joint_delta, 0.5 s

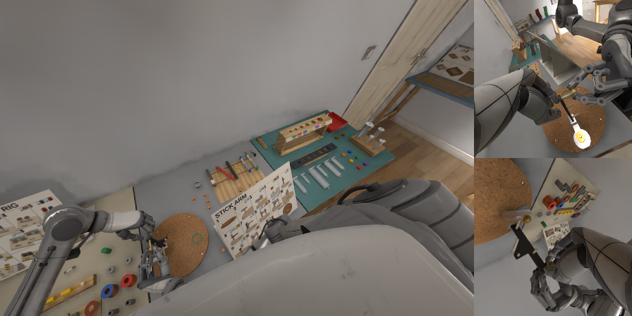R joints 16 3 -99 89 -63 -63 -20, 320 212 210, 100 7 1, -6 90 -42, 6, tips 16 38 134, 26 60 135, 7 60 135, -11 46 60. L joints 3 40 -16 127 77 -91 -38, 381 229 215, -21 -2 -98, -8 100 0, 11, tips 16 -37 134, 24 -65 135, 7 -64 135, -11 -65 131. Torso joints 940. Base. Head -24 52. Camera 121 -28 851, 56 -25 -79, -41 -91 0

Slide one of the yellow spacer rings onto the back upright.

R514500515494512514501494t498507498i499496499m500497499r500499501 L500500500500500500500499t500500500i500500500m500500500r500500500 B500500500
